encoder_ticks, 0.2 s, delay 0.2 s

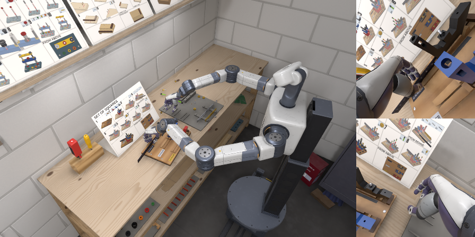R joints 87 19 -89 68 61 -58 67, 733 -38 103, 3 25 -97, 100 -10 0, 20, tips 15 22 124, 15 71 125, 6 44 74, -10 40 66, -21 39 59. L joints 81 33 -87 68 57 -55 22, 748 220 50, 9 23 -97, -95 31 -2, 15, tips 16 -32 124, 21 -62 125, 4 -62 125, -12 -62 121, -27 -65 109. Torso joints 668. Base. Camera 216 1123 1253, 26 -67 -70, -93 -36 -1
3040,2270,1036,2826,2747,1387,2812,20,15,22,124,15,71,125,6,44,74,-10,40,66,-21,39,59,2974,2419,1062,2822,2692,1427,2302,15,16,-32,124,21,-62,125,4,-62,125,-12,-62,121,-27,-65,109,668,0,0,2048

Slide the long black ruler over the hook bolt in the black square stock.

3040,2270,1036,2827,2747,1388,2812,20,15,21,124,15,71,125,6,44,74,-10,40,66,-21,39,59,2946,2464,1111,2798,2794,1487,2228,15,15,-32,124,21,-62,125,4,-62,125,-12,-61,121,-28,-65,110,668,0,0,2048
